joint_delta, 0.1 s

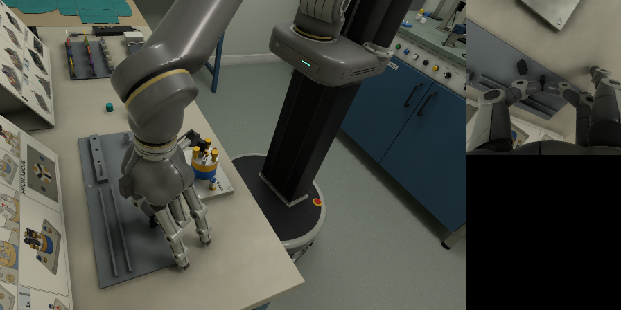R joints -18 60 13 62 -34 71 -98, 706 286 879, 0 -2 -100, -34 94 -2, 3, tips 0 -16 158, 30 95 176, 0 10 160, -30 95 177. Torso joints 774. Base. Camera 841 601 1357, -51 -55 -66, -81 56 16

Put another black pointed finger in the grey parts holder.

R500500500500500499500506t500496500i500500500m500504500r500500500 B500500500
